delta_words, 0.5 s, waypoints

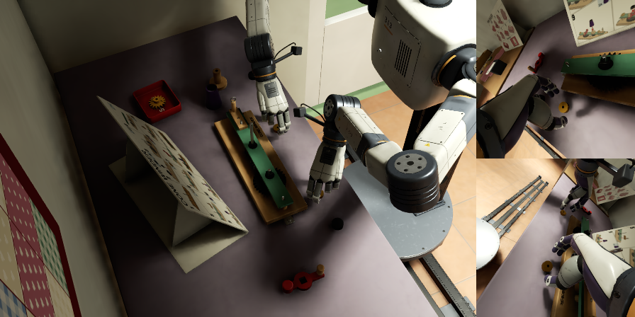R 42 1207 1045, 0 100 0, 30 0 -95, 54, tips 15 12 124, 24 81 125, 6 81 125, -10 40 66, -21 39 60. L 138 1206 814, 0 100 0, 38 0 93, 54, tips 15 -12 124, 24 -81 125, 6 -81 125, -10 -40 66, -21 -39 60. Base. Camera 1252, -5 80 60, 100 6 0

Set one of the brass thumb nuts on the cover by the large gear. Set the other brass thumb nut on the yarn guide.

R left 2 down 25 away 1 close 16t500508500i500491500m500491500r500500499l500500500 L right 1 down 25 near 1 close 16t499492500i500509500m500509500r500500500l500500500 B500500500
